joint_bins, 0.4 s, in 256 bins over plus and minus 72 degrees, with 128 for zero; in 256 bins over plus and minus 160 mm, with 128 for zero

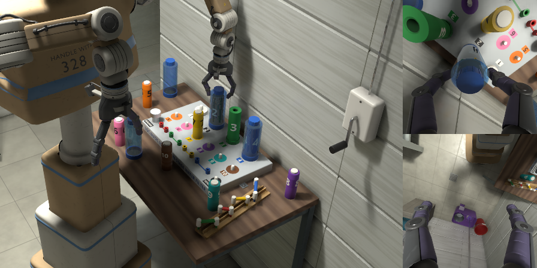R joints 124 22 -103 103 -83 31 79, 367 -180 546, 0 0 -100, 0 100 0, 126, tips 0 -74 146, 0 74 147. L joints -14 92 -50 93 -26 -1 118, 123 594 191, 0 0 -100, -90 -44 0, 55, tips 0 36 146, 0 -35 146. Torso joints 740. Base. Camera 1145 -931 1410, -46 64 -61, 79 61 4

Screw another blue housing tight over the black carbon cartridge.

128 128 128 128 128 128 128 255 128 128 128 128 128 128 127 128 129 128 127 128 43 81 128 131 129 128 123 131 128 128 128 128
